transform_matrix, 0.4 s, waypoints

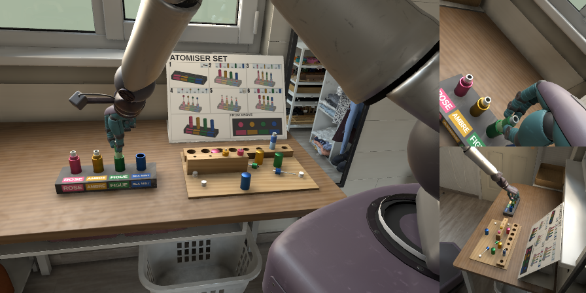R 669 218 105, 7 1 -100, 100 5 8, 9, tips 14 36 124, 23 59 125, 6 60 125, -10 43 56, -22 42 51. Camera -31 339 479, 76 -45 -47, -48 -87 7
matrix: -0.048 0.996 0.075 0.669 0.999 0.047 0.012 0.218 0.009 0.075 -0.997 0.105; gripper: 0.009; thumb: 0.014 0.036 0.124; index: 0.023 0.059 0.125; middle: 0.006 0.060 0.125; ring: -0.010 0.043 0.056; little: -0.022 0.042 0.051

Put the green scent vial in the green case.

matrix: -0.048 0.996 0.076 0.669 0.999 0.048 0.012 0.218 0.008 0.077 -0.997 0.080; gripper: 0.000; thumb: 0.015 0.050 0.119; index: 0.023 0.052 0.123; middle: 0.006 0.053 0.121
